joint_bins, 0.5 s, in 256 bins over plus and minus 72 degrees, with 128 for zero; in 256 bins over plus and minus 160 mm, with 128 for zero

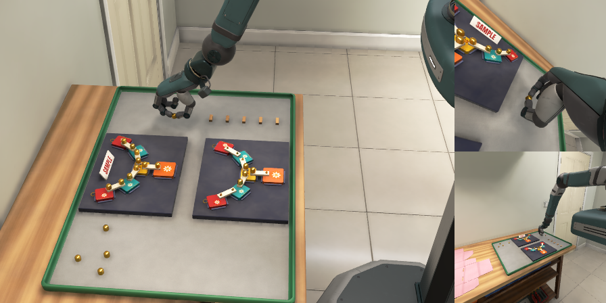R joints 11 75 82 -14 0, 677 -102 42, 0 0 -100, 98 -18 0, 2, tips 17 34 106, 18 57 108, 7 44 70. Torso joints 875. Base. Camera 429 1045 945, 8 -75 -66, -100 -10 -1

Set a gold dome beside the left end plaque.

110 118 157 109 128 0 128 129 128 128 128 128 128 128 128 128 128 128 128
